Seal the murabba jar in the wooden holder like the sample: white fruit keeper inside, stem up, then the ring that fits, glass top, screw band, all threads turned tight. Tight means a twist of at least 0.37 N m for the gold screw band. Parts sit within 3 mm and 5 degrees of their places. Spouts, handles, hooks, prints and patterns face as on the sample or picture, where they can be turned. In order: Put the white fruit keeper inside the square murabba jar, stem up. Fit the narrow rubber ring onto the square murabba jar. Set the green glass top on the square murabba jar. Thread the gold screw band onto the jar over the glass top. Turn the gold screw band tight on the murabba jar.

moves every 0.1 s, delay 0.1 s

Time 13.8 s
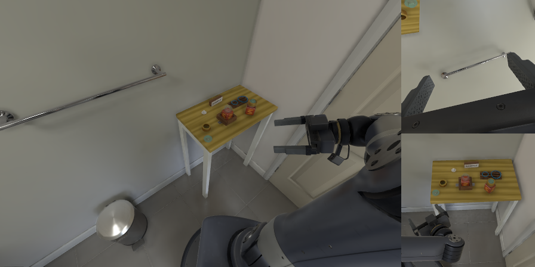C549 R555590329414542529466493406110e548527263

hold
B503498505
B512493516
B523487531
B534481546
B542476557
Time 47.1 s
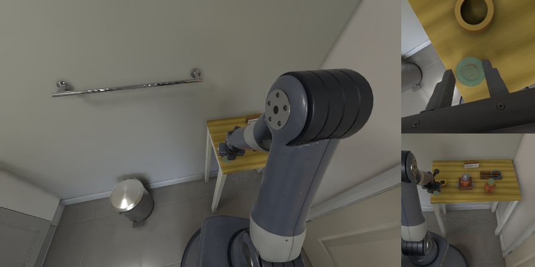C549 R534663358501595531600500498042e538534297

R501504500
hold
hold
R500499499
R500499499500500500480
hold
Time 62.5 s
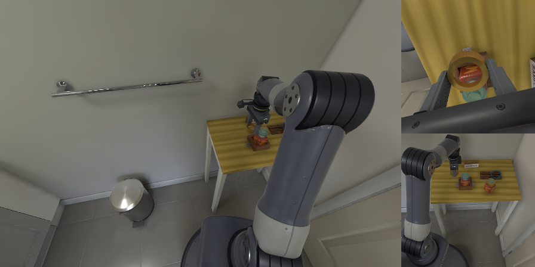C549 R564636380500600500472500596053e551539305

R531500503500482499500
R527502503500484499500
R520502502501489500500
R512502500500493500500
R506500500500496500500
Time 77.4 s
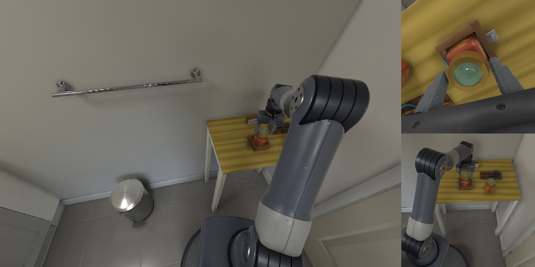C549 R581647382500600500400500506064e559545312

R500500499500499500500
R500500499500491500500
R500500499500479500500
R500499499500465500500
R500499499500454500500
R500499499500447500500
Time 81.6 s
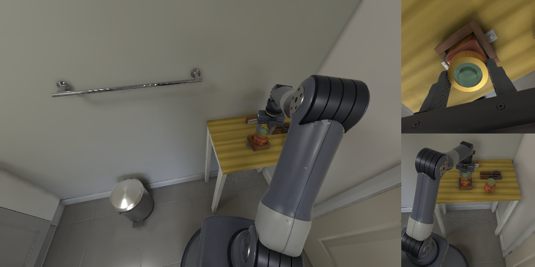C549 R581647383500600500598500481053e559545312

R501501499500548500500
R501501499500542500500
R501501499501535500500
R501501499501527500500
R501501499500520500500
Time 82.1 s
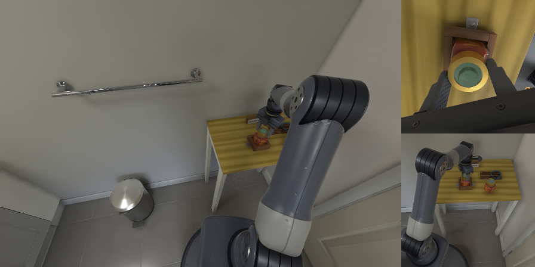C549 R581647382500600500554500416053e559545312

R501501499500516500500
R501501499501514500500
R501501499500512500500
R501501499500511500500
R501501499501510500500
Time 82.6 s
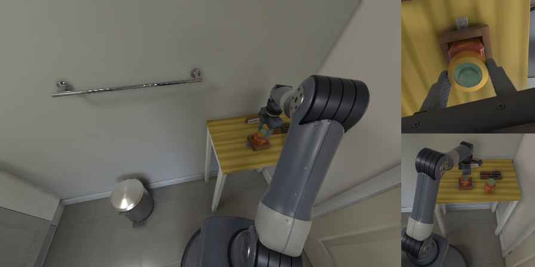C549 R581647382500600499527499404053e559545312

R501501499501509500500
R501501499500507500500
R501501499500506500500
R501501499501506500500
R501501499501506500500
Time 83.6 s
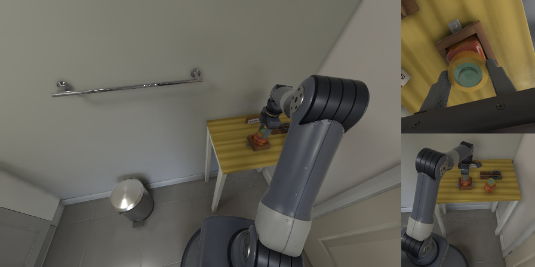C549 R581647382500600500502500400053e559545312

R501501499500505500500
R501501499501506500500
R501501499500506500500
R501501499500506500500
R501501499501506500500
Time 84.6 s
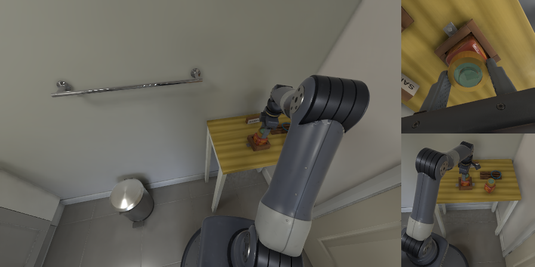C549 R581647382500600500482500402053e559545312

R500501499500506499500
R501501499500506499500
R501501499501506500500
R501501499501505500500
R501501499500506500500
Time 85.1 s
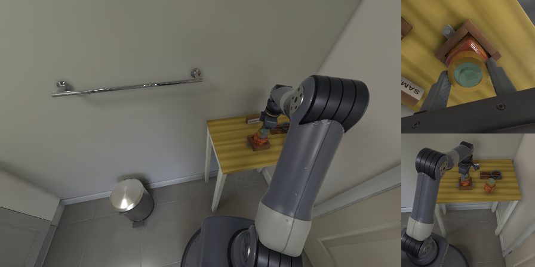C549 R581647382500600500471500404053e559545312

R501501499500506500500
R501501499500506500500
R501501499500506500500
R501501499500505500500
R501501499500506500500
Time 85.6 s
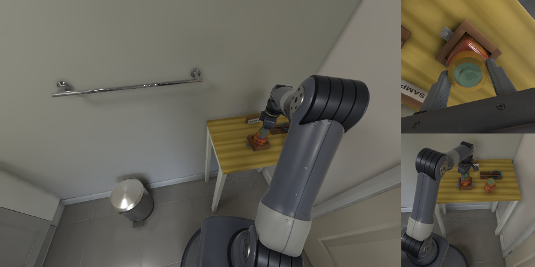C549 R581647382500600500462500408053e559545312

R500501499500506500500
R500501499500506500500
R500501499500506500500
R501501499500506500500
R501501499500506500500
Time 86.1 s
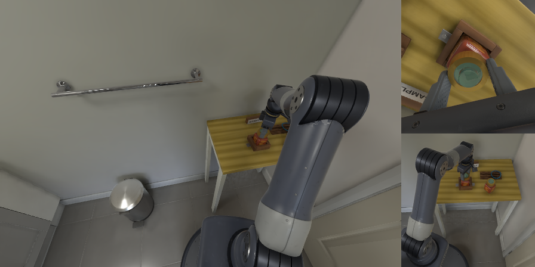C549 R580647382500600500452500412053e559545312

R501501499500506500500
R501501499500506500500
R500501499500506500500
R501501499500506500500
R501501499500506500500
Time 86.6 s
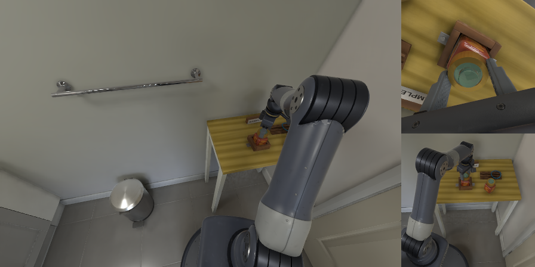C549 R581647383500600500444500417053e559545312

R501501499500506500500
R501501499500506500500
R501501499500506500500
R501501499500505500500
hold
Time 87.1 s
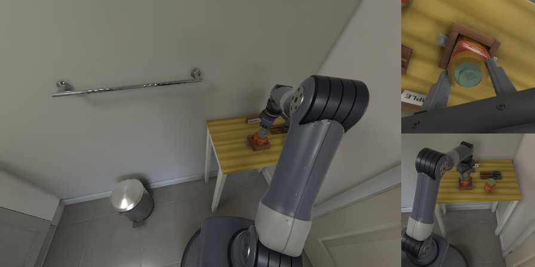C549 R581647383500600500437500422053e559545312

hold
hold
R501501499500505500500
R501501499500507500500
hold
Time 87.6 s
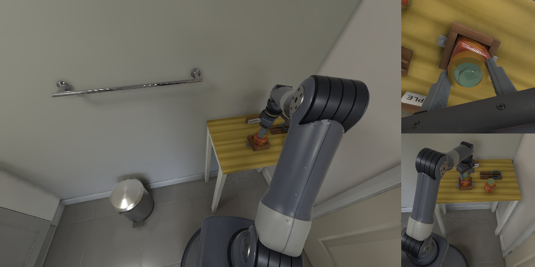C549 R581647383500600500435500424053e559545312

R501501499500504500500
hold
hold
R501501499500503500519
hold
hold
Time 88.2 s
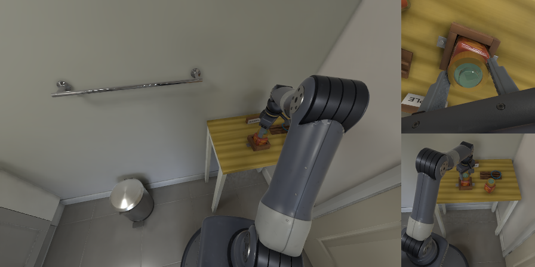C549 R581647382500600499433499426061e559545312

R500499499
hold
hold
R500496499
R500491499
R500481499
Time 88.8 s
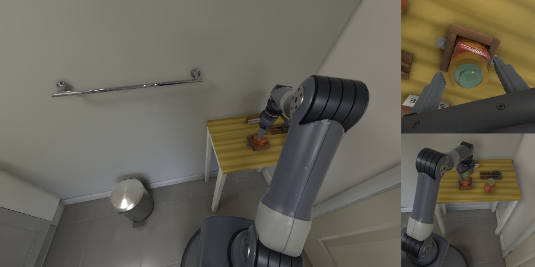C549 R581647382500600499432499427072e559545312

R500470499
R500463499
R500462498
R500467499
R500477499
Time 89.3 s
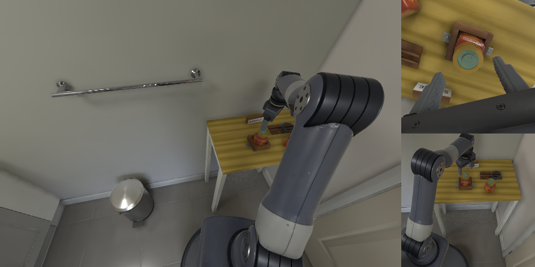C549 R581631382500600500432500427072e557541307

R500488499
R500495499
hold
hold
hold
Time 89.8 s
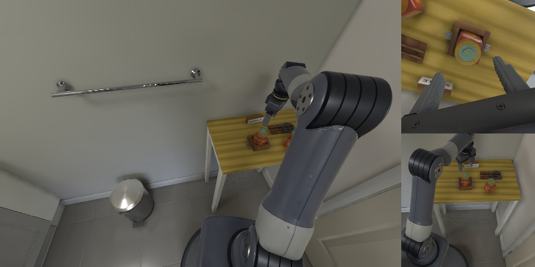C549 R581625382500600500432500427072e557540305

hold
hold
hold
hold
hold
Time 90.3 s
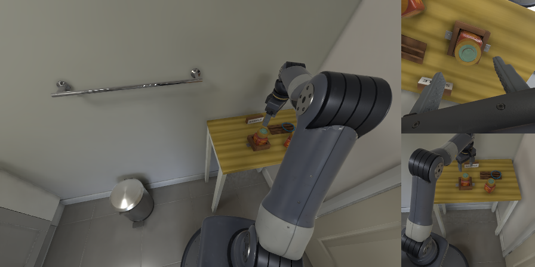C549 R581625382500600499432499427072e557540305

done
